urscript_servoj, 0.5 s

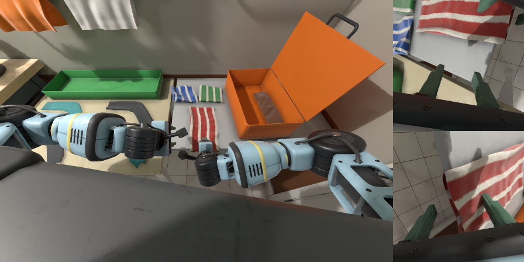R joints 93 12 -109 113 18 -87 13, 433 16 764, 65 10 -75, 74 13 66, 80. L joints 92 47 -92 137 27 -84 10, 431 148 846, 58 -10 -81, -81 -15 -57, 50. Torso joints 408. Base. Head 9 57. Camera 182 11 1300, 53 9 -84, 16 -99 0
servoj([1.6200, 0.2171, -1.9040, 1.9678, 0.3134, -1.5211, 0.2271]) # right
rq_move(69) # right
servoj([1.5981, 0.8237, -1.6081, 2.3998, 0.4789, -1.4656, 0.1735]) # left
rq_move(138) # left
set_torso([0.408])
set_base([0.000, 0.000, 0.0000])
set_head([0.1603, 0.9988])

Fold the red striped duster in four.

servoj([1.6089, 0.2174, -1.9099, 1.9923, 0.3095, -1.5449, 0.2361]) # right
rq_move(70) # right
set_head([0.1596, 0.9976])
